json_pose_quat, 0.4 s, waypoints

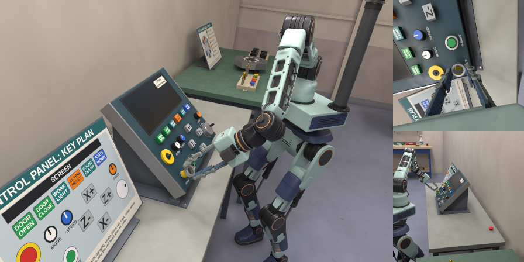R 632 251 925, 53 -46 -71, -54 45 -71, 37. Base. Camera 991 962 1480, -39 -79 -47, -91 40 9
{"arm": {"position": [0.632, 0.251, 0.925], "rotation": [0.156, -0.389, 0.838, -0.348], "gripper": 0.037}, "base": [0.000, 0.000, 0.000]}

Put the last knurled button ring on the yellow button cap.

{"arm": {"position": [0.635, 0.247, 0.918], "rotation": [0.160, -0.391, 0.836, -0.350], "gripper": 0.028}}
